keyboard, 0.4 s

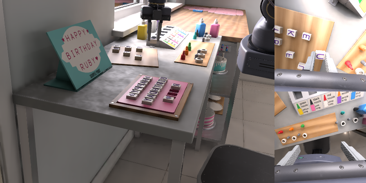R 328 52 1337, 0 100 0, 48 0 88, 110. L 80 247 1145, 0 100 0, 99 0 11, 25. Camera 322, 2 39 92, 100 -6 0

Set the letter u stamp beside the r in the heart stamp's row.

L> d10 r4 s93 q37 x9
